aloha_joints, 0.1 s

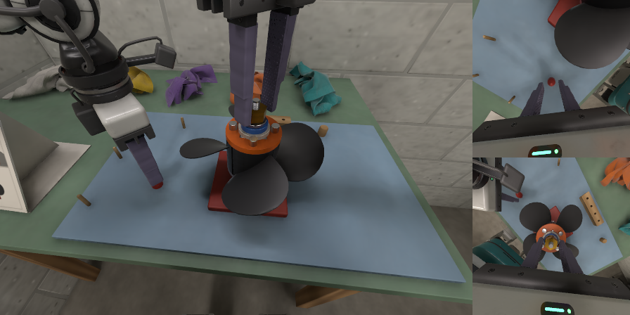R joints 121 16 -83 88 -60 105 -143, 386 -29 198, 0 0 -100, 66 -75 0, 42. L joints 132 40 -118 116 -62 79 14, 381 168 61, 0 0 -100, -78 -63 0, 39. Torso joints 268. Base. Head 0 48. Camera 149 0 355, 67 0 -74, 0 -100 0
[2.297, 0.706, -2.055, 2.033, -1.078, 1.377, 0.251, 0.31, 2.114, 0.277, -1.457, 1.537, -1.042, 1.826, -2.500, 0.33, 0.268, 0.000, 0.000, 0.000, 0.000, 0.837]

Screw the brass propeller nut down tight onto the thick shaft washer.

[2.297, 0.706, -2.055, 2.033, -1.078, 1.377, 0.251, 0.30, 2.114, 0.277, -1.458, 1.537, -1.042, 1.825, -2.496, 0.01, 0.268, 0.000, 0.000, 0.000, -0.001, 0.836]
